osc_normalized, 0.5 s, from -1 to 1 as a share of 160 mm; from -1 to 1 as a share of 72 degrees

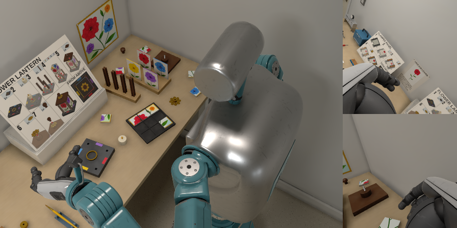R 377 -482 86, 64 47 -61, 59 -81 0, 40, tips 15 9 124, 15 85 125, 7 44 74. L 317 429 575, 69 -64 -33, -55 -76 34, 96, tips 15 12 123, 21 -106 124, 4 -106 125. Base. Camera -139 600 1279, 34 -50 -80, -84 -54 -2

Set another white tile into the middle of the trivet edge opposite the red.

[-0.003, -0.052, 0.006, 0.008, -0.003, -0.044, 0.16, 0.000, 0.000, 0.000, 0.000, 0.000, 0.000, 0.000, 0.000, 0.000, 0.000, 0.000, 0.000, 0.000, 0.000, 0.000, -1.00, 0.000, 0.000, 0.000, 0.000, 0.000, 0.000, 0.000, 0.000, 0.000, 0.000, 0.000, 0.000]
